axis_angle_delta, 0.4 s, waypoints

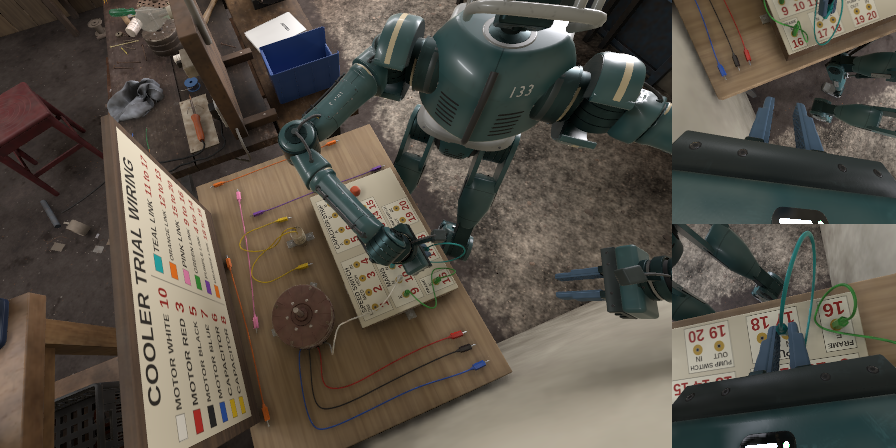R 402 3 854, -41 40 -82, 69 72 0, 12. L 420 262 980, 9 -51 -85, -98 -19 0, 25. Base. Camera 698 -46 1598, -35 -23 -91, -40 91 -8

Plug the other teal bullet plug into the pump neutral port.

right position: 0.1 0.0 -0.2; rotation: -0.27 -0.81 -0.52 0.4; gripper: 0.0
left position: 0.0 0.0 0.0
base: 0.0 0.0 0.0
